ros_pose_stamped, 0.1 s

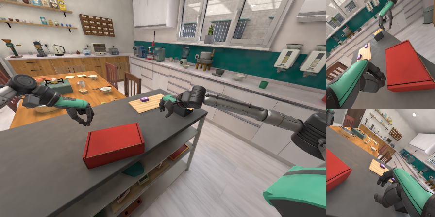R 555 -258 148, 29 7 -95, 95 11 30, 27, tips 15 26 124, 24 67 126, 7 68 125, -10 40 66, -22 39 60. L 619 95 136, -5 -9 -99, -29 96 -7, 0, tips 15 -41 124, 23 -50 125, 6 -50 125, -10 -41 61, -21 -40 55. Base. Head -25 25. Camera 143 -39 462, 76 -38 -53, -42 -91 6
right_pose: {position: {x: 0.5550, y: -0.2576, z: 0.1481}, orientation: {x: 0.654, y: 0.741, z: 0.123, w: 0.088}}
right_gripper: {position: 0.0266}
right_thumb: {thumb_x: 0.0150, thumb_y: 0.0260, thumb_z: 0.1239}
right_index: {index_x: 0.0236, index_y: 0.0675, index_z: 0.1258}
right_middle: {middle_x: 0.0065, middle_y: 0.0678, middle_z: 0.1249}
right_ring: {ring_x: -0.0100, ring_y: 0.0401, ring_z: 0.0664}
right_little: {little_x: -0.0216, little_y: 0.0393, little_z: 0.0596}
left_pose: {position: {x: 0.6189, y: 0.0947, z: 0.1355}, orientation: {x: 0.144, y: -0.988, z: 0.039, w: 0.032}}
left_gripper: {position: 0.0000}
left_thumb: {thumb_x: 0.0150, thumb_y: -0.0415, thumb_z: 0.1242}
left_index: {index_x: 0.0234, index_y: -0.0504, index_z: 0.1253}
left_middle: {middle_x: 0.0059, middle_y: -0.0502, middle_z: 0.1249}
left_ring: {ring_x: -0.0103, ring_y: -0.0413, ring_z: 0.0611}
left_little: {little_x: -0.0213, little_y: -0.0401, little_z: 0.0553}
base: {forward: 0.0000, left: 0.0000, turn_left: 0.000}
head: {pan: -0.437, tilt: 0.437}

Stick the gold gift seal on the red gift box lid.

right_pose: {position: {x: 0.5696, y: -0.2636, z: 0.1588}, orientation: {x: 0.634, y: 0.759, z: 0.118, w: 0.094}}
right_gripper: {position: 0.0265}
right_thumb: {thumb_x: 0.0151, thumb_y: 0.0258, thumb_z: 0.1239}
right_index: {index_x: 0.0235, index_y: 0.0670, index_z: 0.1260}
right_ring: {ring_x: -0.0100, ring_y: 0.0401, ring_z: 0.0666}
right_little: {little_x: -0.0214, little_y: 0.0393, little_z: 0.0597}
left_pose: {position: {x: 0.6190, y: 0.0947, z: 0.1354}, orientation: {x: 0.144, y: -0.988, z: 0.039, w: 0.032}}
left_thumb: {thumb_x: 0.0154, thumb_y: -0.0454, thumb_z: 0.1226}
left_index: {index_x: 0.0233, index_y: -0.0482, index_z: 0.1243}
left_middle: {middle_x: 0.0062, middle_y: -0.0488, middle_z: 0.1243}
left_ring: {ring_x: -0.0105, ring_y: -0.0417, ring_z: 0.0610}
left_little: {little_x: -0.0209, little_y: -0.0401, little_z: 0.0557}
base: {forward: 0.0001, left: 0.0001, turn_left: 0.000}
